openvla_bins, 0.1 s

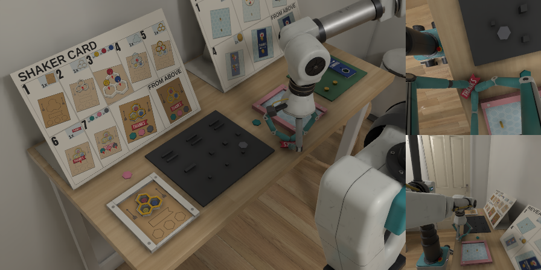R 229 36 1124, 0 71 71, 0 -71 71, 11, tips 0 -17 167, 6 7 164, -6 7 164. Camera 808, 0 -71 -71

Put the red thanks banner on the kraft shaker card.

127 123 124 129 128 131 0 128 128 128 128 128 128 128 128 128
